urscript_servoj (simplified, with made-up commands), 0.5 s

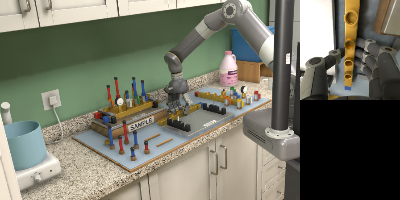R joints -17 41 15 89 -30 68 -10, 574 266 919, -9 -5 -99, 89 45 -11, 21, tips 0 -23 175, 30 21 177, 0 22 177, -30 22 177. Torso joints 751. Camera -887 789 1502, 92 -23 -31, -27 -96 -9
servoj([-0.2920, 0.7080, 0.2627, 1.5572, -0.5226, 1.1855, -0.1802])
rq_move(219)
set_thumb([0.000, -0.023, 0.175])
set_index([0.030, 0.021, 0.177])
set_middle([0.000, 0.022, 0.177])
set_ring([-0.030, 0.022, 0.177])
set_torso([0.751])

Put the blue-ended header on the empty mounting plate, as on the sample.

servoj([-0.2822, 0.6442, 0.2745, 1.5494, -0.5330, 1.2621, -0.2420])
rq_move(246)
set_thumb([0.000, 0.007, 0.161])
set_index([0.030, 0.006, 0.172])
set_middle([0.000, 0.005, 0.172])
set_ring([-0.030, 0.006, 0.171])
